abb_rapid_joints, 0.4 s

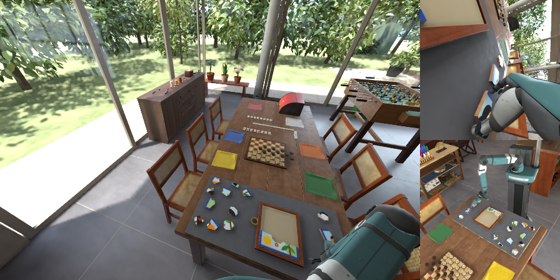R joints 53 72 109 -49 -43, 356 -414 787, -16 -48 -86, 94 -34 1, 54, tips 15 -1 125, 15 94 125, 6 43 72. Torso joints 778. Base. Camera 26 183 1744, 79 9 -61, 11 -99 0
MoveAbsJ [53.0,72.5,109.1,-48.6,-43.4], vmax, fine, tool0;
g_MoveTo 54.5;
Set_thumb [15.2,-0.7,124.5];
Set_index [14.6,94.2,125.4];
Set_middle [6.2,43.4,71.7];
Set_torso [778.4];
Set_base [0.0,0.0,0.0];

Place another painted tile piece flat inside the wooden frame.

MoveAbsJ [53.4,69.3,111.9,-48.6,-39.9], vmax, fine, tool0;
g_MoveTo 36.5;
Set_thumb [15.2,11.4,124.6];
Set_index [14.8,80.9,125.5];
Set_middle [6.2,43.5,74.2];
Set_base [0.1,0.0,0.0];
